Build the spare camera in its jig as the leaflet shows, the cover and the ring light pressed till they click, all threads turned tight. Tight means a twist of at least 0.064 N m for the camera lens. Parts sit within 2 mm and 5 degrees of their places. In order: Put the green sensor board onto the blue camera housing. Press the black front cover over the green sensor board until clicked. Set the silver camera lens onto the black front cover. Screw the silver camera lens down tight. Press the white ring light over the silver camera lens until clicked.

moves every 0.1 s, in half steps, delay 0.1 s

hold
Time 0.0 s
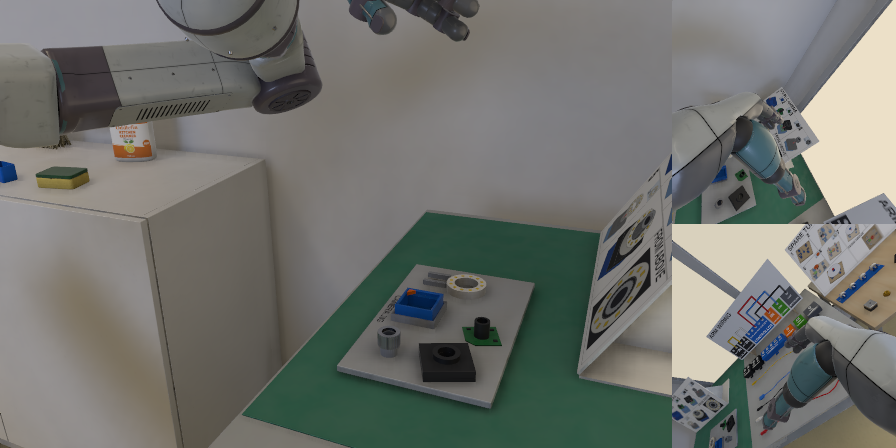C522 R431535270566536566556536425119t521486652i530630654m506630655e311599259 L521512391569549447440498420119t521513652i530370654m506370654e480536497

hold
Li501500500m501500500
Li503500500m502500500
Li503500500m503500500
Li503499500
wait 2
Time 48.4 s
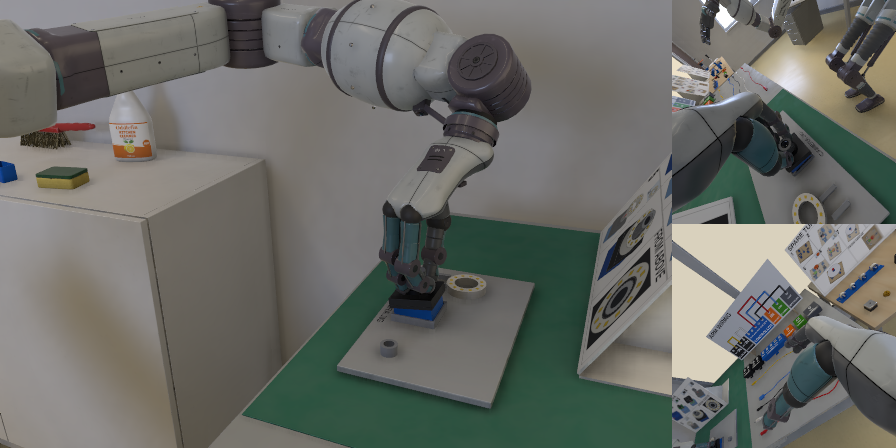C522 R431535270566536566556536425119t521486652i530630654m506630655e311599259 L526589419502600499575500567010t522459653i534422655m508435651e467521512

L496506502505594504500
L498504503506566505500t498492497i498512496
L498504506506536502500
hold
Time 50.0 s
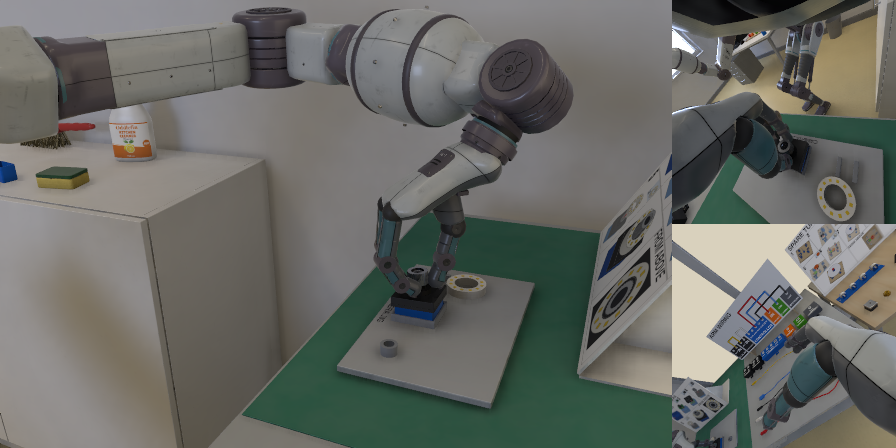C522 R431535270566536566556536425119t521486652i530630654m506630655e311599259 L525590419500600501594500533017t518463652i534423655m508428654e477528501

L500498503500398500500t502505500i500495500m500492500
L500498503498390499500t503506501i500497500m501491500
L500498503498388499500t502503501
L500498503497388498500t501500500
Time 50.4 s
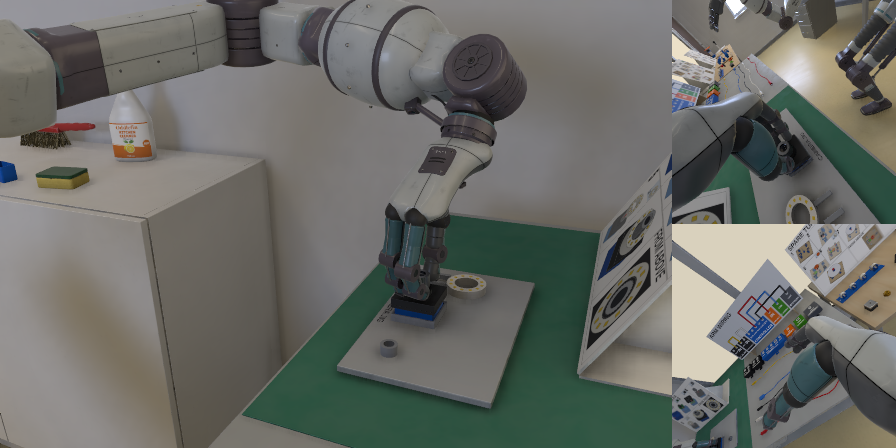C522 R431535270566536566556536425119t521486652i530630654m506630655e311599259 L525590419500600502551498586029t520468653i534418655m509419654e466521512

L500498503497392498500t501498500e416436552
L500498503497402498500t501498500
L499498502497414498500
L499500502497424498500
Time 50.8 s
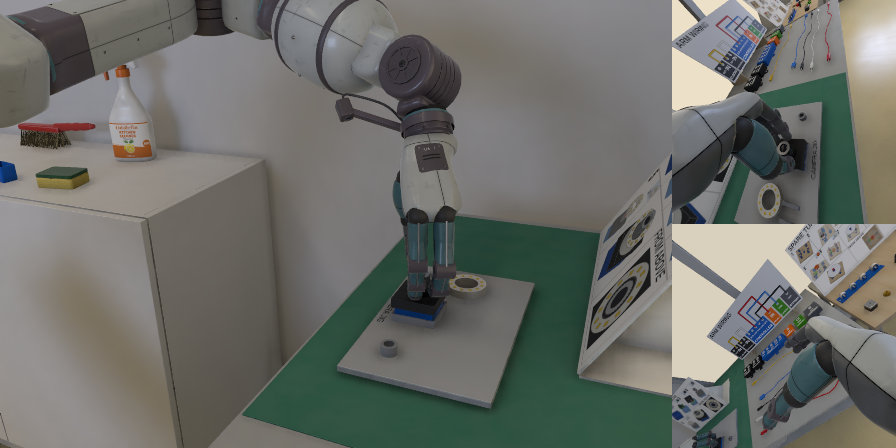C522 R431535270566536566556536425119t521486652i530630654m506630655e311599259 L526590420499600502483498599028t521467653i534419655m509418654e451508522

L499498502497436498500
L500498500497448498500
L500498500500454497500
L498500499500456497500
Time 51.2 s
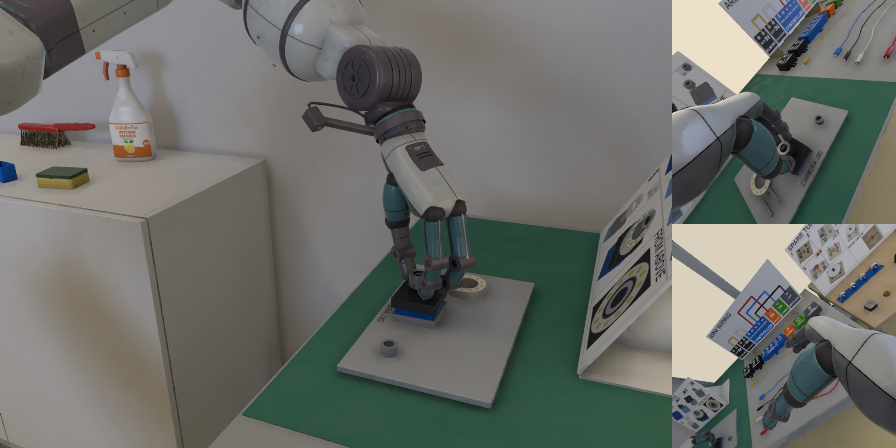C522 R431535270566536566556536425119t521486652i530630654m506630655e311599259 L526589420499600501444499583028t521466653i534419655m509418654e445492521

L497500498500458500500e499424459
L497500498500458500500e500460477
L500500500500456500500
L500500500498456499500
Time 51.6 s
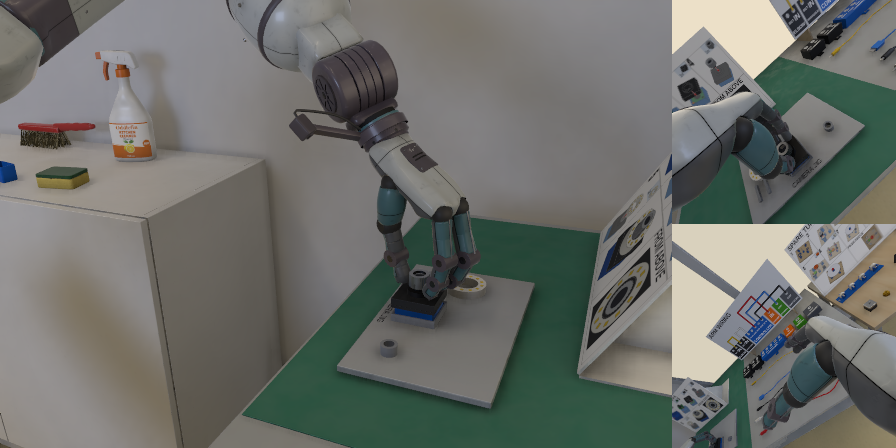C522 R431535270566536566556536425119t521486652i530630654m506630655e311599259 L525590419499600501422499563028t521466653i534419655m509418654e445478514

L502500501498456499500
L500500500501448498500
L500500500501432498500
L500500500501416498500
